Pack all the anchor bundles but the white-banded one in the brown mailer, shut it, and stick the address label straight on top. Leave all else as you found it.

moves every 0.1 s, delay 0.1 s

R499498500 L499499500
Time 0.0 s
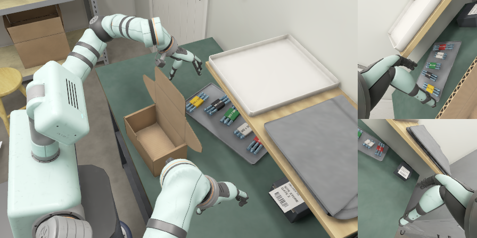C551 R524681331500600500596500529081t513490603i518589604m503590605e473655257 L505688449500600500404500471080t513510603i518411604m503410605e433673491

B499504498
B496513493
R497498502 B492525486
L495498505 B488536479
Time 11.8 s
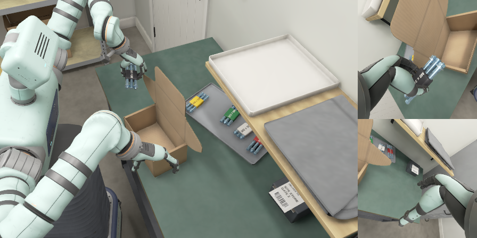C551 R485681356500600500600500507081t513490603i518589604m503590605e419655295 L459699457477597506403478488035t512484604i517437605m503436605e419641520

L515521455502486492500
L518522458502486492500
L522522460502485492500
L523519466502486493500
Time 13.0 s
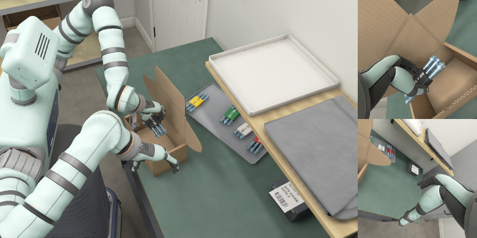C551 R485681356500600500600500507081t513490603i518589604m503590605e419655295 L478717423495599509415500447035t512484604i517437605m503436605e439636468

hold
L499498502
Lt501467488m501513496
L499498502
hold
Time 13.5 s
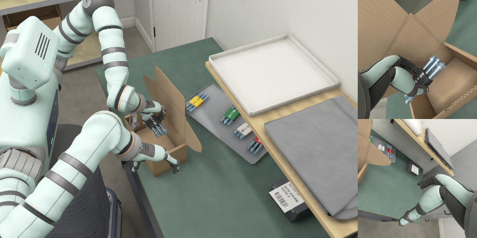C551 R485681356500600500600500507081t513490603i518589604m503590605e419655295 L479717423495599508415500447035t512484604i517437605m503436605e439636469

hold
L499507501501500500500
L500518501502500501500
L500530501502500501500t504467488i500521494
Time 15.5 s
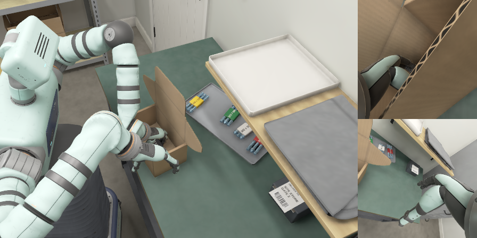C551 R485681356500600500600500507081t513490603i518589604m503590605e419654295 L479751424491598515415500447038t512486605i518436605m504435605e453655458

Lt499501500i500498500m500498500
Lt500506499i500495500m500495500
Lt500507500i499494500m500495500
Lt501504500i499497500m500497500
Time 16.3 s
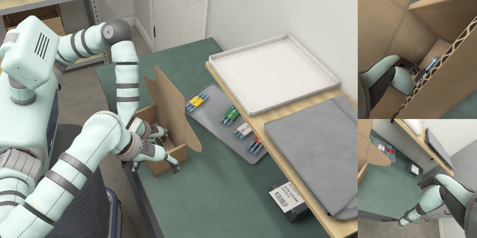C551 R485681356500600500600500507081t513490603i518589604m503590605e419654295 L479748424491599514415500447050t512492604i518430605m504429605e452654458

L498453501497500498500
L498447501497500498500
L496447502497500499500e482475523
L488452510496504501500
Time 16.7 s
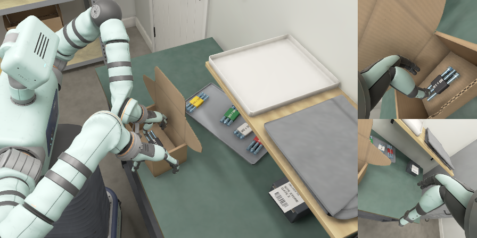C551 R485681356500600500600500507081t513490603i518589604m503590605e419654295 L479727424494599510415500447049t513492604i518430605m504430605e444641465

L479460521496509503500
L474467531497512505500
L472473538497514507500
L476475542497514508500
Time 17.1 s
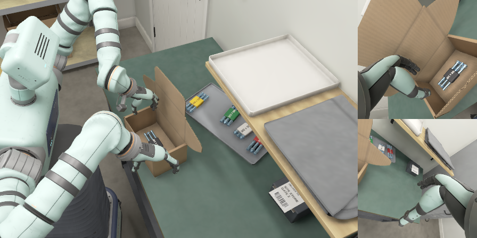C551 R485681356500600500600500507081t513490603i518589604m503590605e419654295 L469710434490599504408493461049t513492604i518430605m504430605e435633485

L481475545498514507500
L485476547498514507500
L489478550498513508500
L493483552499514508500
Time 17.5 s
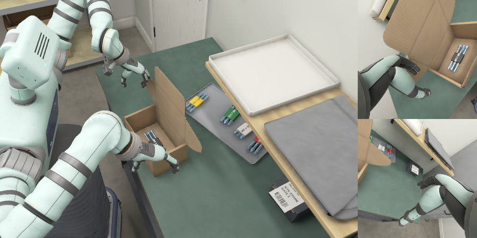C551 R485681356500600500600500507081t513490603i518589604m503590605e419655295 L461700453481598503403482482049t513492604i518430605m504430605e421637514

L495489552499515507500
L497501549500516506500
L499514545500517506500
L502527536501518505500
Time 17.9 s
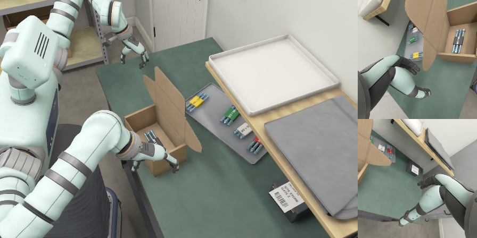C551 R485681356500600500600500507081t513490603i518589604m503590605e419655295 L459698476473596506404473506049t513492604i518430605m504430605e407652534

L505538527501518502500
L510544519500517500500
L516545512500516498500
L526541506499514495500
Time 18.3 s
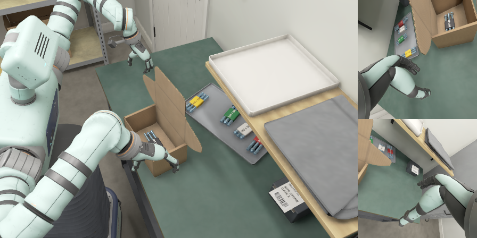C551 R485681356500600500600500507081t513490603i518589604m503590605e419655295 L462716487473595513410470531049t513492604i518430605m504430605e401664542

L536534502497513493500
L544525498496511492500
L548517494496509491500e532501489
L549513491496508491500
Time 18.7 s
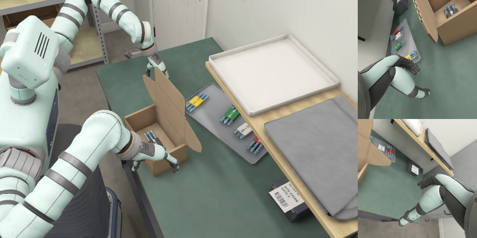C551 R485681356500600500600500507081t513490603i518589604m503590605e419654295 L480730488484598513415480548049t513492604i518430605m504430605e410667541

L549511489496507491500
L549511487497506491500
L548512485497506492500
L543512485497506493500
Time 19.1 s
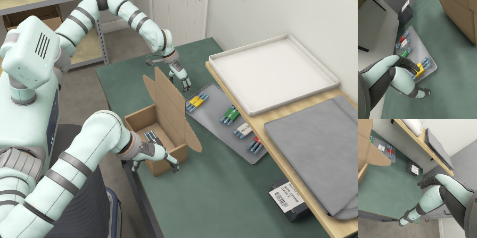C551 R485681356500600500600500507081t513490603i518589604m503590605e419655295 L502736484497600509419492558049t513492604i518430605m504430605e425670535

L536511486498505494500
L525507489499503495500e520510486
L514503493e513506490
L505500496499500498500e508504494
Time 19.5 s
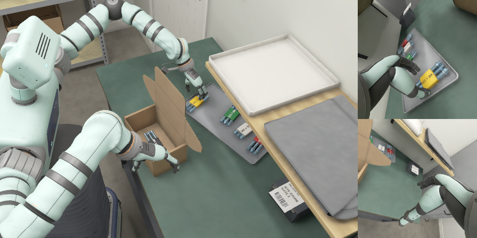C551 R485681356500600500600500507081t513490603i518589604m503590605e419655295 L517741479504600507423499564049t513492604i518430605m504430605e437675528

L501499498e503500497
Le502500498
hold
hold
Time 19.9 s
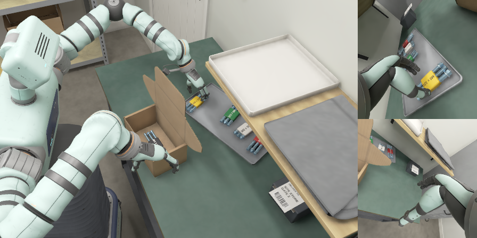C551 R485681356500600500600500507081t513490603i518589604m503590605e419655295 L518742479505600506423500564049t513492604i518430605m504430605e438676527

hold
hold
L498498499
hold
hold
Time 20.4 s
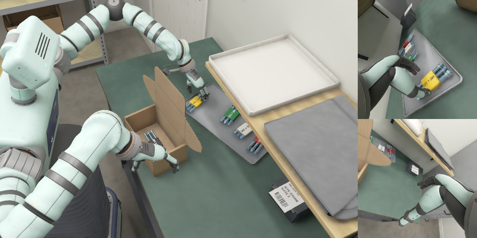C551 R485681356500600500600500507081t513490603i518589604m503590605e419655295 L518742478505600506423500564049t513492604i518430605m504430605e438676527

hold
L498505500500502500500
L497512500500503500500
L498515500500502500500
L499515499
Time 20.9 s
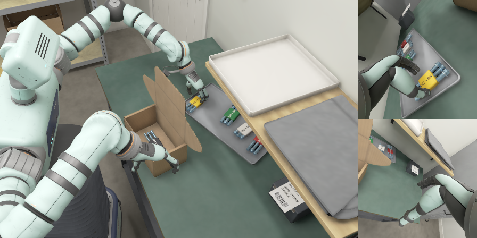C551 R485681356500600500600500507081t513490603i518589604m503590605e419655295 L517745478505600506424500565049t513492604i518430605m504430605e438677527

L498512499
L498508500
hold
hold
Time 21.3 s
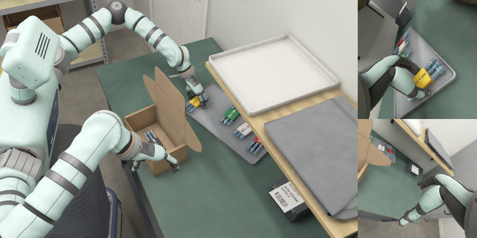C551 R485681356500600500600500507081t513490603i518589604m503590605e419655295 L517749478506600507425500566049t512492604i518430605m504430605e439680527

hold
L500497501
L499490501t502499501
L499482501
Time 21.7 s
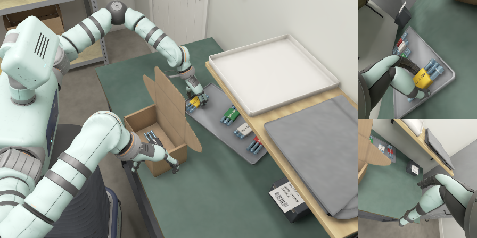C551 R485681356500600500600500507081t513490603i518589604m503590605e419655295 L517749478505600507425499566049t512492604i518430605m504430605e440680527

L498479500
L498483499
L498489500
L499495500
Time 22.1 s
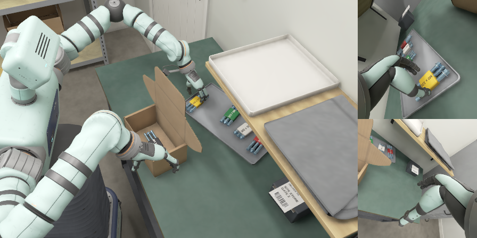C551 R485681356500600500600500507081t513490603i518589604m503590605e419655295 L517742478506600506425500566048t513491605i518430605m504430605e438677528

hold
hold
hold
L499505500
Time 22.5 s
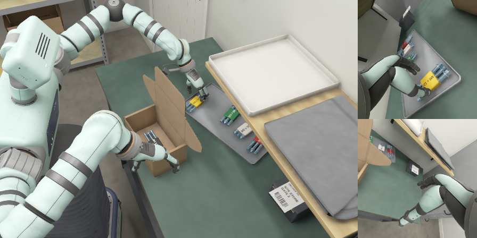C551 R485681356500600500600500507081t513490603i518589604m503590605e419655295 L517742478505600506425500566048t513491605i518430605m504430605e438677528

L499512500
L499515500
L499515500
L498513500
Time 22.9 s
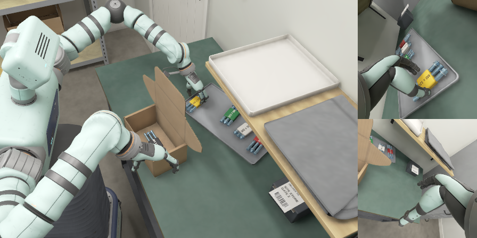C551 R485681356500600500600500507081t513490603i518589604m503590605e419655295 L517746478505600506425500566048t513491605i518430605m504430605e439679528

L498508500e503501497
Lt500500499e503500497
hold
L500504501
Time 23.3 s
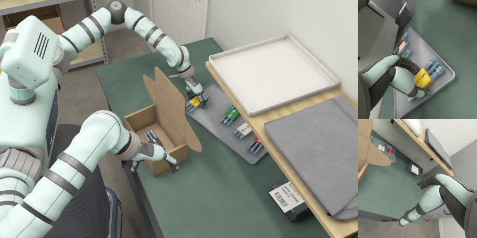C551 R484681356500600500600500507081t513490603i518589604m503590605e419655295 L517749478505600507425500566048t511491605i518430605m504430605e440679527

Lt502501500
L499502501
L499499501
L500495501
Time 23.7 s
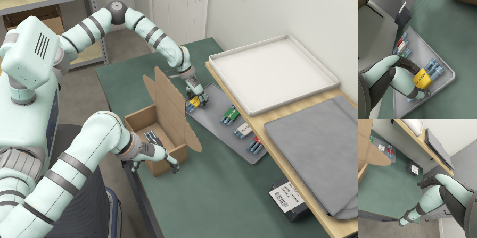C551 R485681356500600500600500507081t513490603i518589604m503590605e419655295 L517750478505600507425499566049t512492604i518430605m504430605e440680527

L501494499t502499501
L500496498t500499501
L499500498
L499503499t499500500
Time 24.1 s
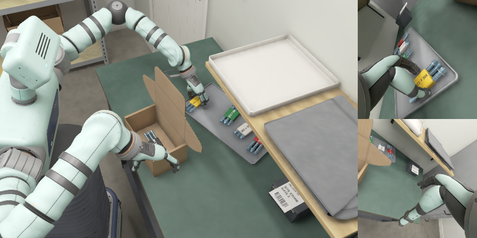C551 R485681356500600500600500507081t513490603i518589604m503590605e419655295 L518749478505600506425500566049t513492605i518430605m504430605e440679527

L500504500
L499503501
L499501500
hold
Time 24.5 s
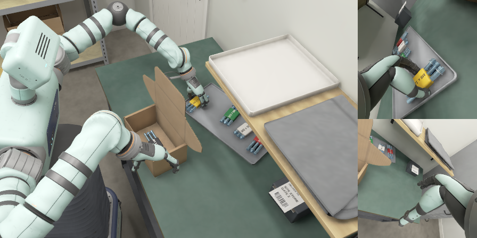C551 R485681356500600500600500507081t513490603i518589604m503590605e419655295 L518751478505600506425500566049t513491605i518430605m504430605e440680526

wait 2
Lt500495500i500506500m500506500
Lt500489500i500511500m500511500
Lt500489500i500512500m500512500
Lt500498500i500500499m500500499
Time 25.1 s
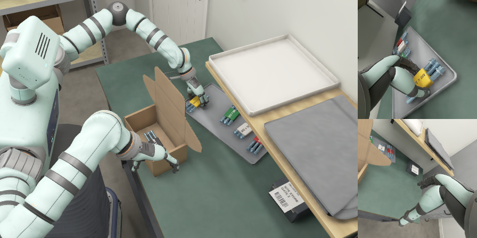C551 R485681356500600500600500507081t513490603i518589604m503590605e419655295 L518751477506600506425500566040t513488605i518435605m504435606e440680526

Lt501485497i500506498m500502498
Lt502472492i499514496m500506497
Lt503468490i499519495m500510497
Li499520495m500511497
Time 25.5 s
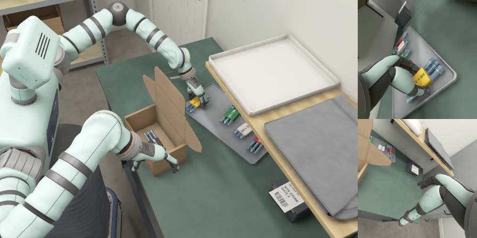C551 R485681356500600500600500507081t513490603i518589604m503590605e419655295 L518751477505600506425500566037t513485605i518436605m504435605e440680526

Lt503468489i500524494m500515496
hold
hold
hold
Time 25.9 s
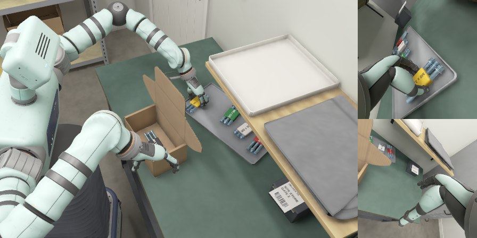C551 R485681356500600500600500507081t513490603i518589604m503590605e419655295 L518751477505600506425500566036t513485605i518436605m503436605e440680526

hold
L498488500
L496477501
L486471505501498501500
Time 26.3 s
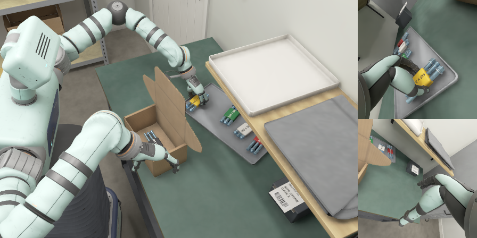C551 R485681356500600500600500507081t513490603i518589604m503590605e419655295 L518748478506600506425500566036t513486605i518437605m503437605e440680526

L472468509501496503500
L460472513502494505500
L453479515502493507500
L450483515503493507500e468485515
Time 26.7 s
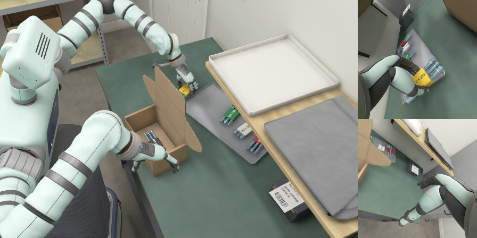C551 R485681356500600500600500507081t513490603i518589604m503590605e419655295 L505736482500600509420495560036t513486605i518437605m503437605e430672532

L449486513504493508500e467487514
L449486510504493509500e469491512
L449484508504492509500
L450479505504490509500
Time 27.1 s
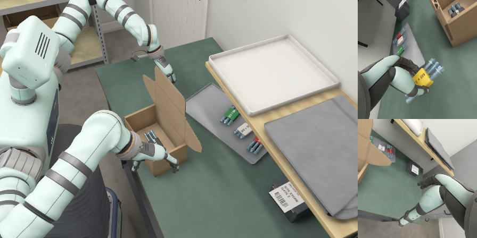C551 R485681356500600500600500507081t513490603i518589604m503590605e419655295 L482730487488598513415483550036t513486605i518437605m503437605e414666539

L453473503504489508500
L461464499503487507500
L470456494502485506500
L481452487501483504500t502466488i499521493m501512496
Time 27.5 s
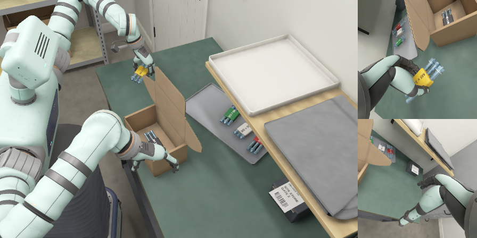C551 R485681356500600500600500507081t513490603i518589604m503590605e419655295 L463717487475596514410472533036t513486605i518437605m503437605e401665542

L489451481501482502500
L494458472501482499500
L497468464500482497500e520468477
L498482456500483495500
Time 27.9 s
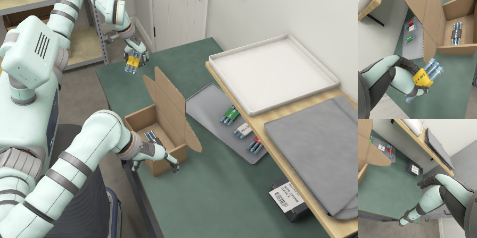C551 R485681356500600500600500507081t513490603i518589604m503590605e419655295 L459699477472596507404471507036t512486605i518437605m504436605e404657538

L500496450501484494500
L502508449502485494500
L505515450502486493500
L509520452502486493500
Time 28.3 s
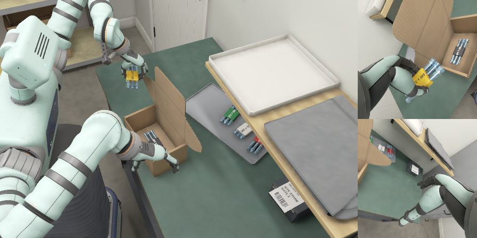C551 R485681356500600500600500507081t513490603i518589604m503590605e419654295 L461699455479598504403480483036t512486605i518437605m504436605e417642522

L512522453502486493500
L517523456502486493500t505466488i499521494
L521523459502487493500
L523521465502488493500
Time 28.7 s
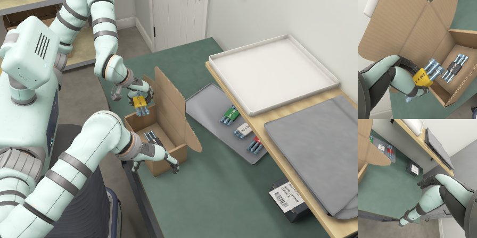C551 R485681356500600500600500507081t513490603i518589604m503590605e419655295 L468710435488599506408491461036t512486605i518437605m504437605e432633493

L523517472502489494500
L517511482501492496500
L510506491500495497500
L504501497
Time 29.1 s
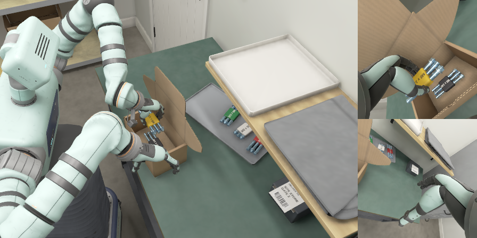C551 R485681355500600500600500507081t513490603i518589604m503590605e419654295 L478717424494600508415499448036t513486605i518437605m504437605e439635472

L501499500
hold
L499498501
hold
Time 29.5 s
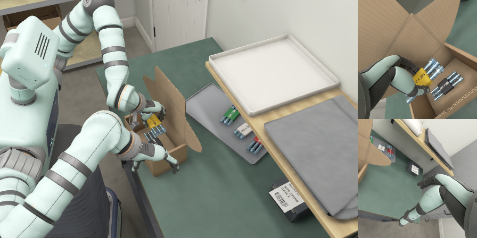C551 R485681356500600500600500507081t513490603i518589604m503590605e419654295 L479717424495600507415500447036t513486605i518437605m504437605e439636470

hold
L499498502
hold
hold
hold
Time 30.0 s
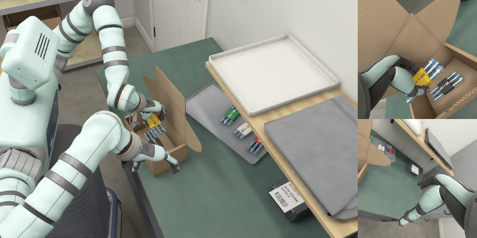C551 R485681356500600500600500507081t513490603i518589604m503590605e419655295 L479717424495600507415500447036t513486605i518437605m504437605e439636470

L499506501
L499516501
L499526501
L499534501
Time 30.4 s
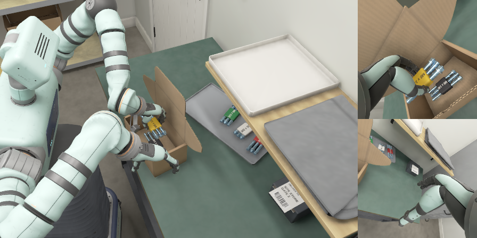C551 R485681356500600500600500507081t513490603i518589604m503590605e419655295 L479723424495600507415500447036t513486605i518437605m504437605e441637469

L499539501
L499538501
L498531501
L498523501
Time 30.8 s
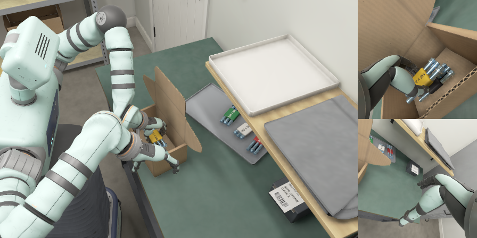C551 R485681356500600500600500507081t513490603i518589604m503590605e419655295 L479740424495600508415500447036t513486605i518437605m504437605e448646463

L499514502
L499508502
L499502501
hold
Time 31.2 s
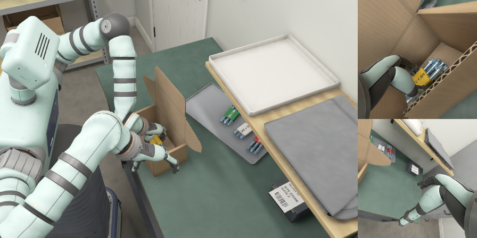C551 R485681356500600500600500507081t513490603i518589604m503590605e419654295 L479746424495600507415500447036t513486605i518437605m504437605e451651461

hold
Lt501474493i499517496m500509498
Lt500491498i500506499m500503499
L499498501t500501500i500499500m500499500
Li500499500m500499500
Lt500501500i500498500m500498500
